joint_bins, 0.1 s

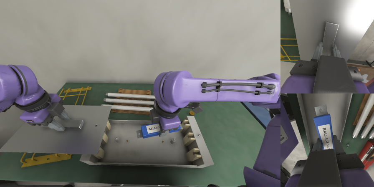R joints 118 40 96 130 -20 -116 30, 295 -80 131, 0 -1 -100, 98 20 0, 40. L joints 136 88 78 136 -6 -145 19, 310 307 138, 0 0 -100, -100 2 0, 31. Torso joints 626. Base. Head 0 46. Camera 131 0 490, 70 0 -72, 0 -100 0

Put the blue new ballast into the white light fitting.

126 119 122 128 117 138 139 80 128 128 128 128 128 128 128 0 128 128 128 128 128 128
